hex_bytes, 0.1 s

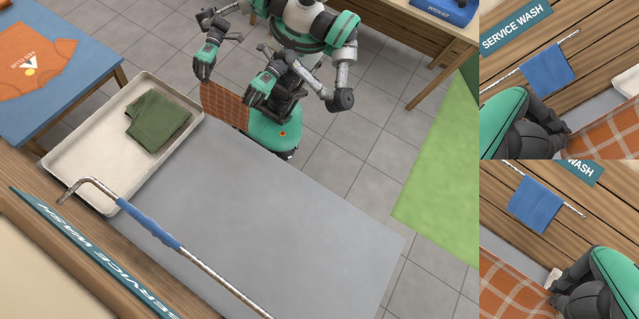R -85 892 750, -12 88 -47, -41 -47 -78, 0, tips 14 46 123, 22 52 126, 4 49 126, -13 47 122, -28 49 109. L 79 887 647, -40 87 -30, 51 48 71, 0, tips 15 -45 124, 22 -52 126, 5 -49 125, -13 -47 122, -28 -49 109. Base. Camera 1234, 5 91 41, 100 -6 0

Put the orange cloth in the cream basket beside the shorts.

800800800800800800FFF800800800800800800800800800800800800800800800800800800800800800FFF80080080080080080080080080080080080080080080086C7967F9
